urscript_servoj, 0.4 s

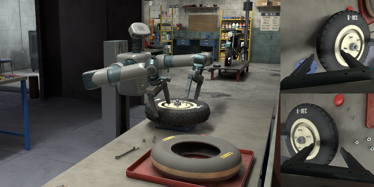R joints 120 91 -106 105 -66 91 -149, 446 -516 901, 9 40 -91, -22 -88 -41, 116. L joints 96 3 -85 90 -78 72 -107, 522 -208 900, -9 -40 -91, -22 -89 41, 114. Torso joints 544. Base. Camera 1076 -2225 1354, -40 89 -20, 91 41 0
servoj([2.0898, 1.5937, -1.8570, 1.8413, -1.1467, 1.5870, -2.5964]) # right
rq_move(24) # right
servoj([1.6724, 0.0559, -1.4883, 1.5784, -1.3555, 1.2485, -1.8660]) # left
rq_move(28) # left
set_torso([0.544])
set_base([0.000, 0.000, 0.0000])

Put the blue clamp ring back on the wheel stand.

servoj([2.1238, 1.5098, -1.7515, 1.9496, -1.1240, 1.6659, -2.4349]) # right
rq_move(104) # right
servoj([1.7562, 0.2050, -1.4241, 1.6543, -1.2539, 1.3834, -1.9132]) # left
set_base([0.000, 0.000, 0.0001])
